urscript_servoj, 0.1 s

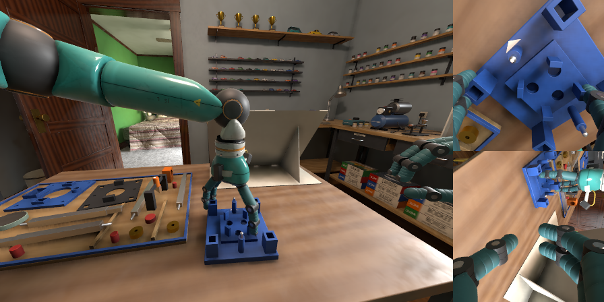R joints 57 65 -45 84 -53 65 107, 515 -187 159, 3 81 -59, 2 59 81, 22, tips 0 -20 146, 12 19 146, -12 19 146. L joints 82 46 -78 94 -100 78 -46, 475 123 42, 0 0 -100, -36 -93 0, 114, tips 0 66 147, 12 -64 147, -12 -66 147. Torso joints 470. Base. Head 19 17. Camera 196 31 285, 90 32 -30, 33 -94 0
servoj([1.0022, 1.1380, -0.7870, 1.4681, -0.9188, 1.1365, 1.8616]) # right
rq_move(210) # right
set_thumb([0.000, -0.020, 0.146]) # right
set_index([0.012, 0.019, 0.146]) # right
set_middle([-0.012, 0.019, 0.146]) # right
servoj([1.4258, 0.8062, -1.3574, 1.6398, -1.7416, 1.3694, -0.7985]) # left
rq_move(25) # left
set_thumb([0.000, 0.066, 0.147]) # left
set_index([0.012, -0.064, 0.147]) # left
set_middle([-0.012, -0.066, 0.147]) # left
set_torso([0.470])
set_base([0.000, 0.000, 0.0000])
set_head([0.3388, 0.3006])

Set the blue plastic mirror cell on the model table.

servoj([1.0019, 1.1389, -0.7867, 1.4695, -0.9188, 1.1359, 1.8620]) # right
rq_move(211) # right
set_thumb([0.000, -0.021, 0.145]) # right
servoj([1.4360, 0.8127, -1.3522, 1.6500, -1.7329, 1.3810, -0.7944]) # left
rq_move(55) # left
set_thumb([0.000, 0.027, 0.147]) # left
set_index([0.012, -0.034, 0.149]) # left
set_middle([-0.012, -0.036, 0.150]) # left
set_base([0.000, 0.000, 0.0001])
